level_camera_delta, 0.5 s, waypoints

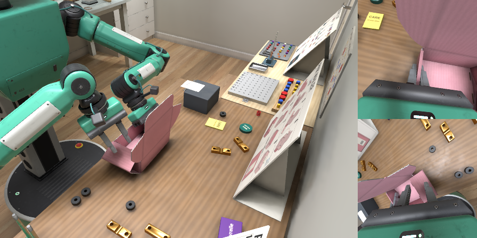R -153 500 507, 35 94 -1, -77 28 -58, 37. L -55 612 671, 57 76 -31, -48 0 -88, 6. Base. Camera 632, 1 63 78, 100 -2 0

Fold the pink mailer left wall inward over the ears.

R520428477569554525509 L502502499498500498497 B500500500
